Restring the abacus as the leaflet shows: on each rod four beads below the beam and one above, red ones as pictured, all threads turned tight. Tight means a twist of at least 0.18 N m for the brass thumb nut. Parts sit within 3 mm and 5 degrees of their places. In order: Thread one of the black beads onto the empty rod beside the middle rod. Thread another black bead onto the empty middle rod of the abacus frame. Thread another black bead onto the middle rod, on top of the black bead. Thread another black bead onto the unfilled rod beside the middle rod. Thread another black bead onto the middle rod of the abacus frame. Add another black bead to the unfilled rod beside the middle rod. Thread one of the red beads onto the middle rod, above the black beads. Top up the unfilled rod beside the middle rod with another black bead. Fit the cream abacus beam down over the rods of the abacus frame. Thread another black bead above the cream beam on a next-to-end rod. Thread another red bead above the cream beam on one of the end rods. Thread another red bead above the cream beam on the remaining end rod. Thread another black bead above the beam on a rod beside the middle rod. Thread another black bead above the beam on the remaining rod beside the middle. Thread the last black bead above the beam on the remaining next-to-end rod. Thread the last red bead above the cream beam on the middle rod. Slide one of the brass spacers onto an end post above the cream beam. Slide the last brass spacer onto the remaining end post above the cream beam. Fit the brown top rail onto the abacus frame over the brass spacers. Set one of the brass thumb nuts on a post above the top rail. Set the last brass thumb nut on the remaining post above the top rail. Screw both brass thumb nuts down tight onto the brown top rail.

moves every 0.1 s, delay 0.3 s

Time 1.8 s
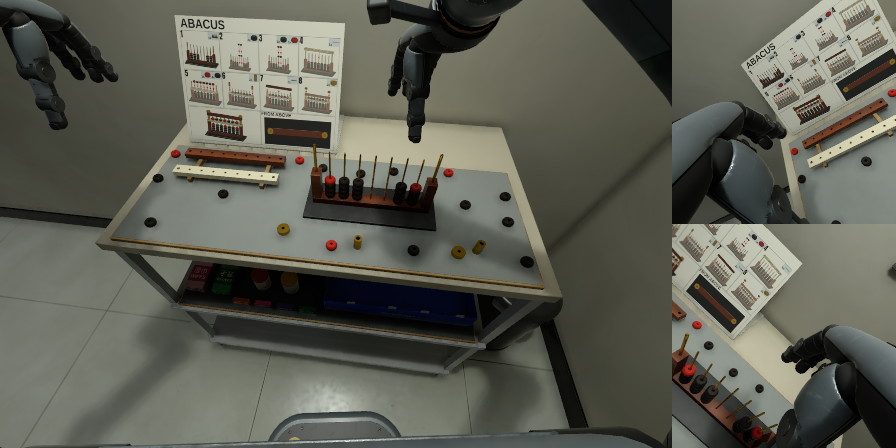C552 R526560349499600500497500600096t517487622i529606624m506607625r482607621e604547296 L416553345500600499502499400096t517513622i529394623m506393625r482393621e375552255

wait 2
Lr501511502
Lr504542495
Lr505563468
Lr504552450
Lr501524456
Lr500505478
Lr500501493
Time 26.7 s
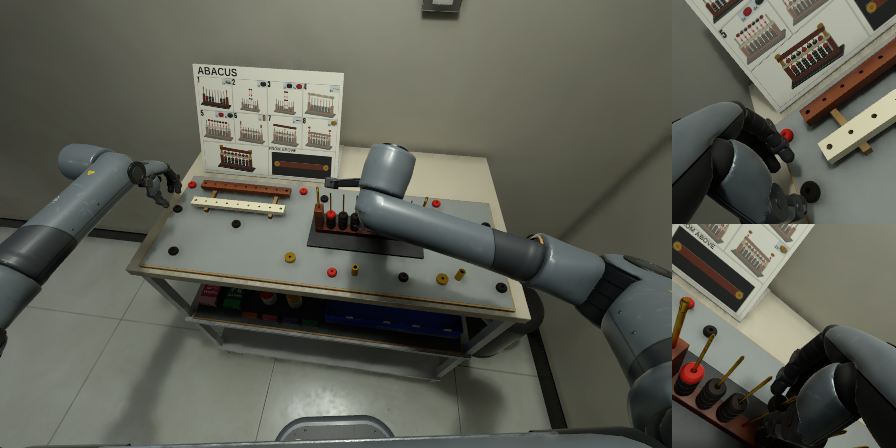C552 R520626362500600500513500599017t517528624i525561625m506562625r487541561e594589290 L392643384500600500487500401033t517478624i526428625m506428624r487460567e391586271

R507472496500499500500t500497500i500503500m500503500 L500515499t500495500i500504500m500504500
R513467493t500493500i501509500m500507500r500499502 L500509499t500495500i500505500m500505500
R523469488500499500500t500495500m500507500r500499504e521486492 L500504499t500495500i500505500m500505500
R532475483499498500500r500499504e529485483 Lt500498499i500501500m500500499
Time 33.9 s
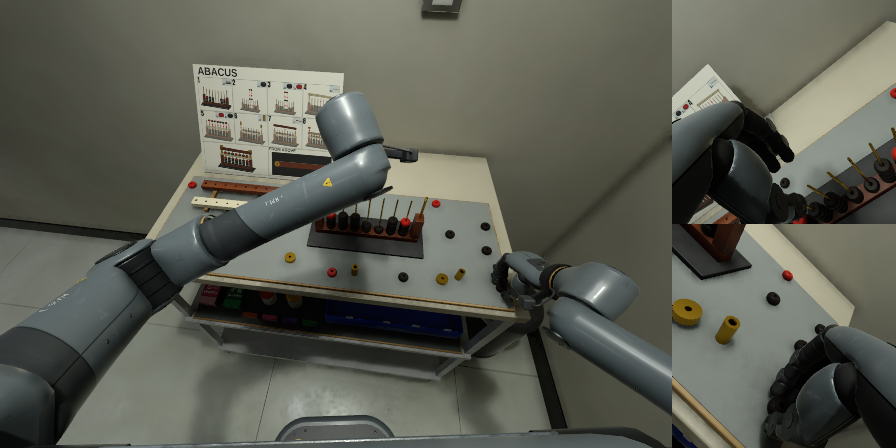C552 R594653324500600500495500600016t516527624i525560625m506560625r487540566e623576220 L511606360500600501485501401033t517478624i526428624m506428624r487460565e434592298

L446501494499502501500e458500475
L445501495
Rr500501498 L444500495499502500500
L445500495
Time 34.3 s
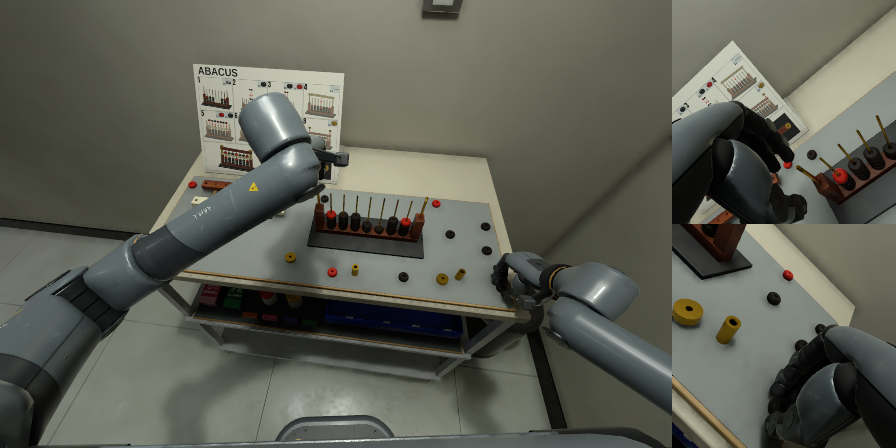C552 R595653324500600500495500600016t515528624i525559626m506561624r487540563e623576220 L487605357500600501482501402034t517478624i526428624m506428624r487460566e416595288

L446500495500502501500
R501503499 L445500495
R501495499 L446500495499501500500
R498485501 L446500495499502500500
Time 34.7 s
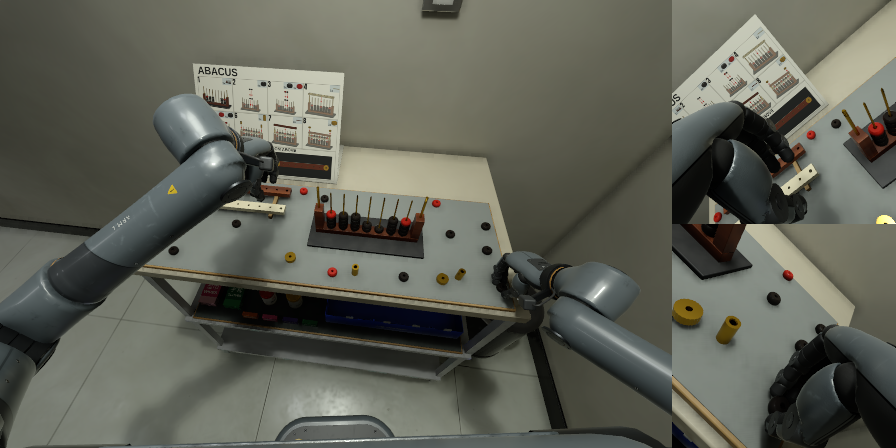C552 R595653324500600500495500600016t515528624i525559626m506561624r487541561e623575220 L463605355500600500480500402034t517478624i526428624m506428624r487460566e400594275

R490474506500501500500m500497499 L445500494
R480468510500502500500 L445500493500502500500
R471465515500502500500m500499500 L444501494500502500500
R466468518500503500500t500501501i500497500m500497501r500499506 L446502495
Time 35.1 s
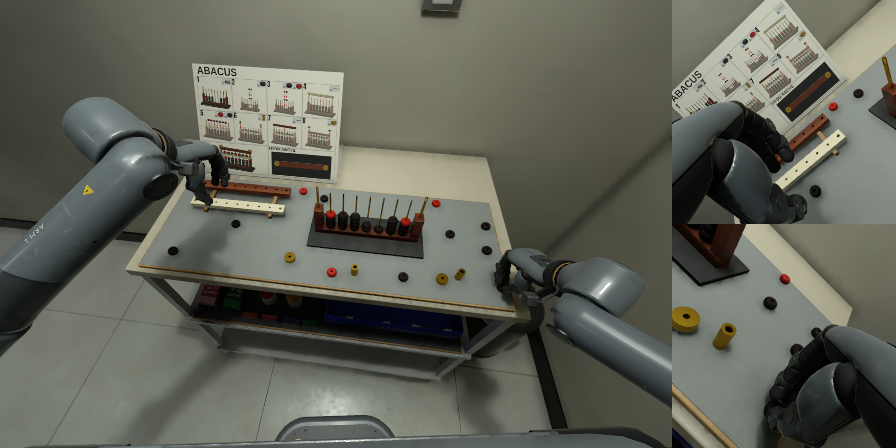C552 R593648324500600500495500600006t517535623i524555624m506560624r487541560e624573219 L439605352500600500477500403034t517478624i526428624m506428624r487460566e388590259

R464469520500503500500t500501501e502506534 L452507495500501501500
R464469521500503500500t500502501m500496501 L459514496499502501500
R464470520500503500500t500504500i500499500m500495500 L469524497
R466474518500503500500t500505500m500495500 L478530498500501500500
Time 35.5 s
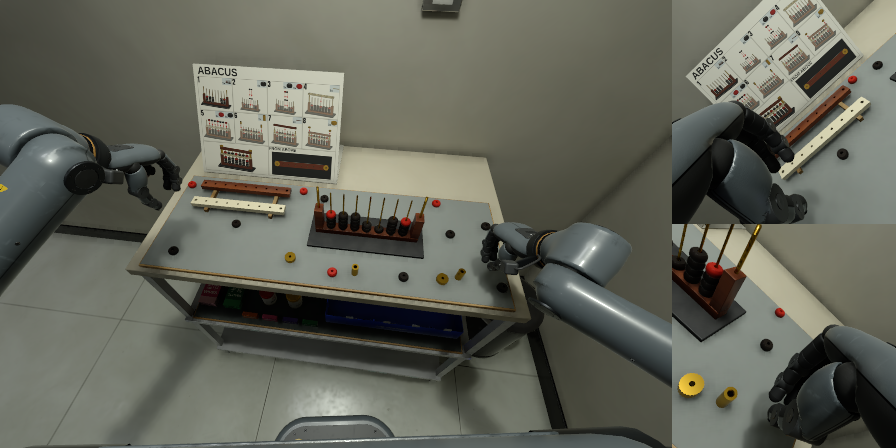C552 R581634331500600500500500600002t517537623i524553624m506557624r487540563e625574227 L415606350500600501475501403034t517478624i526428624m506428624r487460566e382587247

R480485511t500502499m500499499 L489519499
Rt500505498i500497499m500498499r500500498
R501500499r500500497
Rr500500497 L502499499
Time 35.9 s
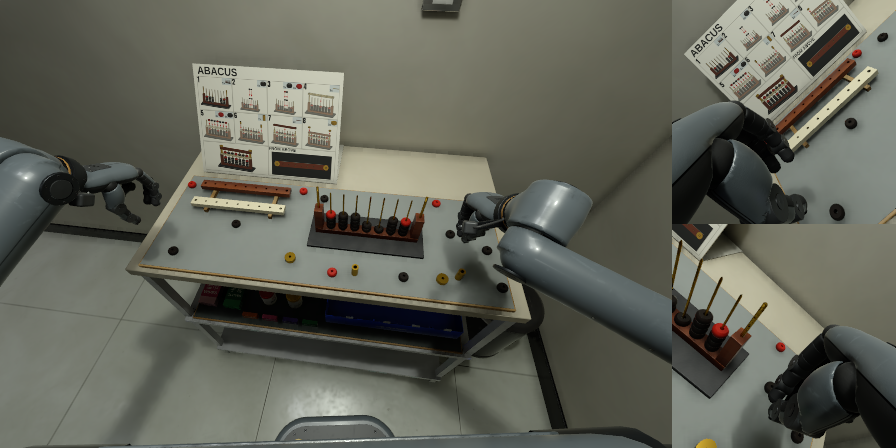C552 R566622339500600500504500600000t517540624i524552625m506552625r487540566e624578243 L403616348500600500472500404034t517478624i526428624m506428624r487460566e382588240

Rr500500497
Rt501503500r500501498
R500500500
R505501497t501499500i500502500m500504500 L500504500
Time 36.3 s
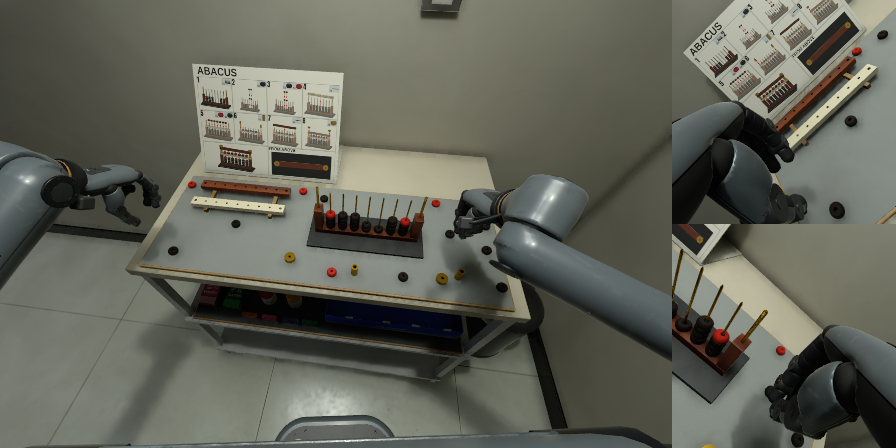C552 R566622340500600500504500600000t516541623i524552625m506551624r487540563e623579246 L403616348500600500473500404034t517478624i526428624m506428624r487460566e382588239

R511504493500499500500t500489500i501513501m500513501r500499503 L500511500
R521513488500498500500t500482500i502518500m500519501r500499505 L499526500500501500500
R531523483500497500500t500483500m500517500 L498541500
R536528481500497500500i501510500 L497548500500501500500
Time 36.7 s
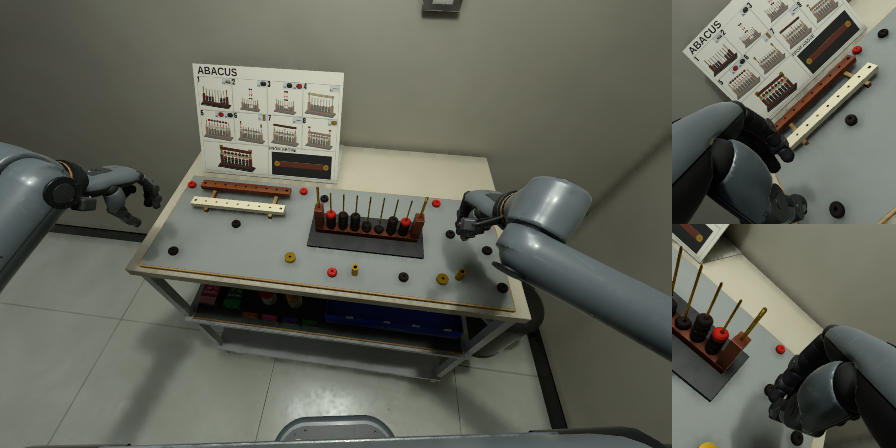C552 R567622339500600500503500600000t517540623i524553625m506553624r487541562e624578244 L403617348500600500473500404034t517478624i526428624m506428624r487460566e382588239

R538530479500497500500m500504500 L499548500500502500500
R538530480500497500500i500502500 L499538500
R534527482500497500500 L499525500
R525522486 L500513499
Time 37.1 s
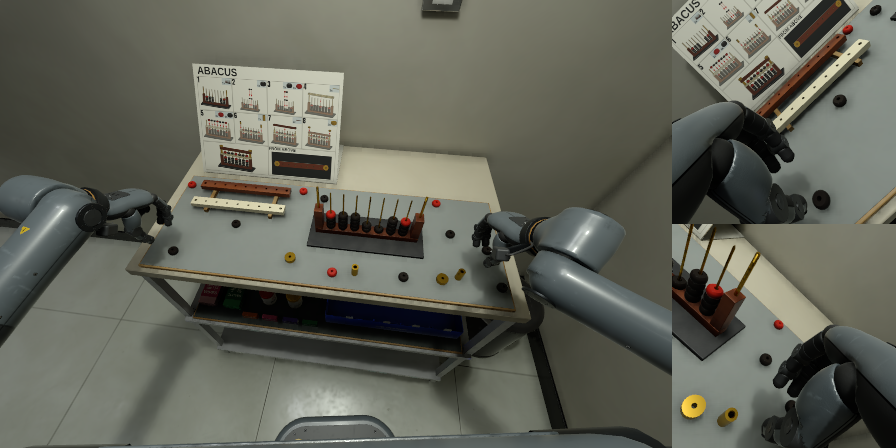C552 R581632332500600500499500600033t517522623i526571625m506572624r487540567e626574231 L402635348500600500471500404034t517478624i526428624m506428624r487460566e385593238

R515517491500499499500 L500505499
R507509497
R502503499
hold
